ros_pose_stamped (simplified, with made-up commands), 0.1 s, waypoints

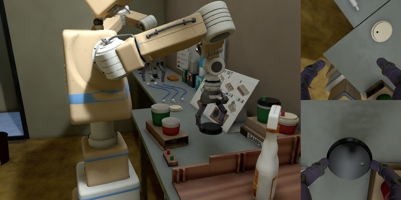R 399 -215 97, 0 0 -100, -100 -3 0, 72, tips 0 -47 146, 0 41 147. L 340 288 180, -1 0 -100, 75 -66 0, 94, tips 0 56 146, 0 -55 147. Base. Camera -101 -984 487, 30 90 -30, 95 -32 -2
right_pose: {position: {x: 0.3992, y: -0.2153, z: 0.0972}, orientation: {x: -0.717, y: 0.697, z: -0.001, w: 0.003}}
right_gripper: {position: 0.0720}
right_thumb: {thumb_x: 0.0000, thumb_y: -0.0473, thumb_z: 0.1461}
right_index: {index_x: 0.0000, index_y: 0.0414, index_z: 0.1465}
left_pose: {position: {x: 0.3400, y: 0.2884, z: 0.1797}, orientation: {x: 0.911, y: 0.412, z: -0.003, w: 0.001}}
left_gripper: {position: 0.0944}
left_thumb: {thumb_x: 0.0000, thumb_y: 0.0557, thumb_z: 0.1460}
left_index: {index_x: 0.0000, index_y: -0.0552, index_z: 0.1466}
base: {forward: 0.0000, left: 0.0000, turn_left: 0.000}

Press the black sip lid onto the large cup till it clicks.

right_pose: {position: {x: 0.3893, y: -0.1968, z: 0.1230}, orientation: {x: -0.713, y: 0.701, z: 0.001, w: 0.000}}
right_gripper: {position: 0.0579}
right_thumb: {thumb_x: 0.0000, thumb_y: -0.0429, thumb_z: 0.1461}
right_index: {index_x: 0.0000, index_y: 0.0359, index_z: 0.1465}
left_pose: {position: {x: 0.3403, y: 0.2885, z: 0.1798}, orientation: {x: 0.911, y: 0.412, z: -0.003, w: 0.001}}
left_gripper: {position: 0.0950}
left_thumb: {thumb_x: 0.0000, thumb_y: 0.0554, thumb_z: 0.1460}
left_index: {index_x: 0.0000, index_y: -0.0551, index_z: 0.1465}
base: {forward: -0.0001, left: -0.0004, turn_left: -0.001}
